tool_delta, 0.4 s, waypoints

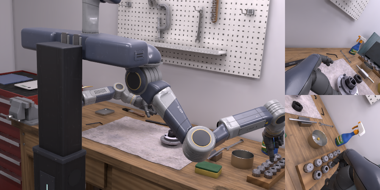R 512 563 1300, 21 98 -3, 17 -1 98, 23, tips 15 21 124, 15 73 126, 6 44 74, -10 40 66, -21 40 60. L 98 559 1750, 51 47 -72, -81 0 -58, 93, tips 15 7 124, 24 -101 125, 7 -101 125, -10 -40 66, -22 -39 59. Base. Camera 677, 1 26 97, 100 -4 0

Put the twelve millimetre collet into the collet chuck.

R515497565501500500501t500500500i500500500m500500500l499500499 L500500500t500500500m500500500r500500500l500500500 B500500500
